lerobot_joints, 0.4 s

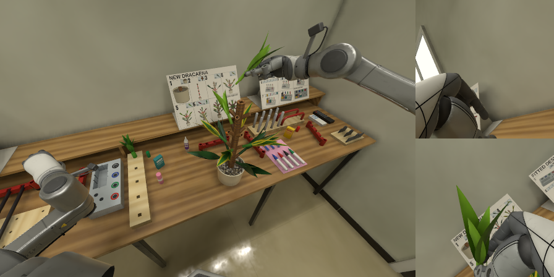R joints 75 55 -56 89 -77 34 -110, 683 3 511, -11 93 -35, 99 6 -15, 0, tips 17 40 133, 17 61 134, 7 49 68, -11 46 60. L joints -29 50 2 130 -38 -89 97, 354 636 261, 34 65 -68, -15 -68 -72, 14, tips 15 -29 134, 17 -72 135, 7 -47 80, -11 -44 71. Torso joints 749. Base. Camera 137 17 712, 71 16 -69, 22 -98 0
{"right_j1.pos": 74.8, "right_j2.pos": 55.3, "right_j3.pos": -56.4, "right_j4.pos": 89.3, "right_j5.pos": -77.4, "right_j6.pos": 33.7, "right_j7.pos": -110.3, "right_grip.pos": 0, "right_thumb_x.pos": 16.9, "right_thumb_y.pos": 40.3, "right_thumb_z.pos": 133.4, "right_index_x.pos": 17.3, "right_index_y.pos": 61.4, "right_index_z.pos": 134.4, "right_middle_x.pos": 7.2, "right_middle_y.pos": 48.7, "right_middle_z.pos": 67.6, "right_ring_x.pos": -10.7, "right_ring_y.pos": 46.3, "right_ring_z.pos": 60.1, "left_j1.pos": -29.4, "left_j2.pos": 49.8, "left_j3.pos": 1.5, "left_j4.pos": 130.1, "left_j5.pos": -38.4, "left_j6.pos": -88.9, "left_j7.pos": 97.5, "left_grip.pos": 14, "left_thumb_x.pos": 15.0, "left_thumb_y.pos": -28.8, "left_thumb_z.pos": 133.8, "left_index_x.pos": 16.7, "left_index_y.pos": -72.2, "left_index_z.pos": 135.2, "left_middle_x.pos": 6.7, "left_middle_y.pos": -46.6, "left_middle_z.pos": 80.1, "left_ring_x.pos": -10.6, "left_ring_y.pos": -43.7, "left_ring_z.pos": 70.9, "t1.pos": 748.5, "forward.pos": 0.0, "left.pos": 0.0, "turn_left.pos": 0.0}

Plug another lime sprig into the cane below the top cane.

{"right_j1.pos": 75.0, "right_j2.pos": 55.2, "right_j3.pos": -56.6, "right_j4.pos": 89.4, "right_j5.pos": -77.6, "right_j6.pos": 33.7, "right_j7.pos": -110.0, "right_grip.pos": 0, "right_thumb_x.pos": 15.9, "right_thumb_y.pos": 49.2, "right_thumb_z.pos": 130.4, "right_index_x.pos": 18.3, "right_index_y.pos": 52.6, "right_index_z.pos": 131.3, "right_middle_x.pos": 7.1, "right_middle_y.pos": 48.1, "right_middle_z.pos": 67.9, "right_ring_x.pos": -10.7, "right_ring_y.pos": 46.0, "right_ring_z.pos": 60.4, "left_j1.pos": -29.6, "left_j2.pos": 49.8, "left_j3.pos": 1.7, "left_j4.pos": 130.1, "left_j5.pos": -38.3, "left_j6.pos": -88.6, "left_j7.pos": 97.7, "left_grip.pos": 14, "left_thumb_x.pos": 15.2, "left_thumb_y.pos": -28.7, "left_thumb_z.pos": 133.8, "left_index_x.pos": 17.0, "left_index_y.pos": -72.0, "left_index_z.pos": 135.3, "left_middle_x.pos": 6.6, "left_middle_y.pos": -46.7, "left_middle_z.pos": 80.3, "left_ring_x.pos": -10.6, "left_ring_y.pos": -43.0, "left_ring_z.pos": 70.5, "t1.pos": 748.5, "forward.pos": 10.7, "left.pos": -31.4, "turn_left.pos": -2.9}
